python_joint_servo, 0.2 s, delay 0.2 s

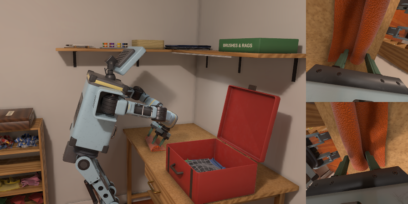R joints 95 -4 -109 54 -64 85 -35, 416 30 39, -52 -1 -85, 85 -1 -52, 50. L joints 101 29 -117 76 114 -82 -50, 430 210 37, -52 0 -85, -85 1 52, 51. Torso joints 466. Base. Camera -142 -1782 767, 27 94 -21, 96 -28 2
right.servo_j([1.656, -0.066, -1.904, 0.950, -1.121, 1.481, -0.616])
right.gripper.move(0.050)
left.servo_j([1.769, 0.501, -2.036, 1.325, 1.993, -1.428, -0.869])
left.gripper.move(0.051)
torso.move(0.466)
base.move(0.000, 0.000, 0.000)

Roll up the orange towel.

right.servo_j([1.683, -0.058, -1.913, 0.983, -1.164, 1.432, -0.592])
right.gripper.move(0.056)
left.servo_j([1.795, 0.512, -2.046, 1.360, 1.948, -1.366, -0.845])
left.gripper.move(0.055)
